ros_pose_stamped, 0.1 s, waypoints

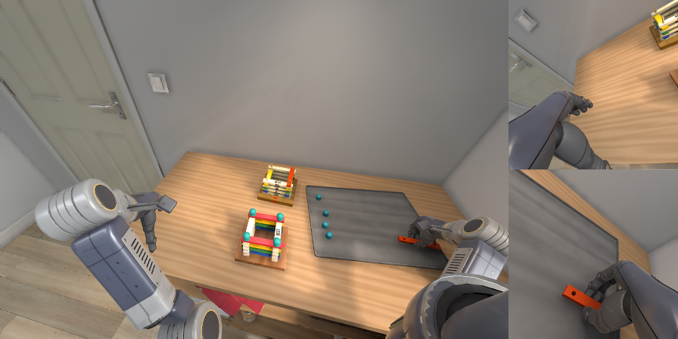R 325 -635 27, 0 0 -100, 86 -51 0, 13, tips 15 32 124, 23 60 125, 6 61 125, -10 40 58, -21 40 53. L 456 143 203, 0 0 -100, -99 12 0, 96, tips 15 12 123, 21 -106 124, 4 -106 125, -13 -107 122, -28 -104 102. Base. Camera 115 -23 626, 75 -19 -64, -24 -97 0
right_pose: {position: {x: 0.3247, y: -0.6353, z: 0.0266}, orientation: {x: -0.870, y: -0.494, z: 0.001, w: 0.000}}
right_gripper: {position: 0.0129}
right_thumb: {thumb_x: 0.0146, thumb_y: 0.0325, thumb_z: 0.1241}
right_index: {index_x: 0.0234, index_y: 0.0599, index_z: 0.1255}
right_middle: {middle_x: 0.0059, middle_y: 0.0608, middle_z: 0.1247}
right_ring: {ring_x: -0.0098, ring_y: 0.0401, ring_z: 0.0584}
right_little: {little_x: -0.0212, little_y: 0.0398, little_z: 0.0530}
left_pose: {position: {x: 0.4559, y: 0.1425, z: 0.2033}, orientation: {x: -0.664, y: 0.748, z: 0.002, w: 0.001}}
left_gripper: {position: 0.0960}
left_thumb: {thumb_x: 0.0151, thumb_y: 0.0120, thumb_z: 0.1231}
left_index: {index_x: 0.0211, index_y: -0.1057, index_z: 0.1242}
left_middle: {middle_x: 0.0040, middle_y: -0.1062, middle_z: 0.1253}
left_ring: {ring_x: -0.0125, ring_y: -0.1069, ring_z: 0.1215}
left_little: {little_x: -0.0281, little_y: -0.1044, little_z: 0.1022}
base: {forward: 0.0000, left: 0.0000, turn_left: 0.000}

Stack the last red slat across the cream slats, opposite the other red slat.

right_pose: {position: {x: 0.3365, y: -0.6215, z: 0.0589}, orientation: {x: -0.871, y: -0.492, z: 0.001, w: -0.001}}
right_gripper: {position: 0.0008}
right_thumb: {thumb_x: 0.0169, thumb_y: 0.0518, thumb_z: 0.1176}
right_index: {index_x: 0.0218, index_y: 0.0502, index_z: 0.1224}
right_middle: {middle_x: 0.0055, middle_y: 0.0525, middle_z: 0.1213}
right_ring: {ring_x: -0.0102, ring_y: 0.0407, ring_z: 0.0573}
right_little: {little_x: -0.0210, little_y: 0.0404, little_z: 0.0521}
left_pose: {position: {x: 0.4558, y: 0.1429, z: 0.2034}, orientation: {x: -0.664, y: 0.748, z: 0.001, w: 0.001}}
base: {forward: -0.0004, left: -0.0005, turn_left: 0.000}
